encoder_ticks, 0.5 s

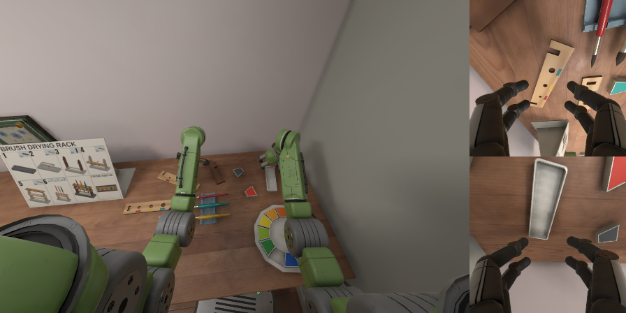R joints -8 6 52 57 144 116 43, 633 -104 91, 34 10 -93, -29 96 0, 61, tips 18 -38 147, 18 39 147, -18 38 147, -18 -38 147. L joints 2 1 51 66 86 160 100, 520 305 91, -2 36 -93, -100 -6 0, 60, tips 18 38 146, 18 -39 146, -18 -38 146, -18 37 146. Torso joints 649. Base. Camera 112 10 714, 66 8 -75, 12 -99 0
1954,2114,2643,2700,3689,3369,2541,61,18,-38,147,18,39,147,-18,38,147,-18,-38,147,2073,2061,2631,2801,3027,3864,3185,60,18,38,146,18,-39,146,-18,-38,146,-18,37,146,649,0,0,2048

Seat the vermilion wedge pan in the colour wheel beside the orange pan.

1953,2098,2654,2715,3684,3376,2539,61,18,-38,147,18,38,147,-18,38,147,-18,-37,147,2073,2043,2650,2806,3020,3871,3177,61,18,38,146,18,-39,146,-18,-38,146,-18,37,146,649,-17,-5,2067
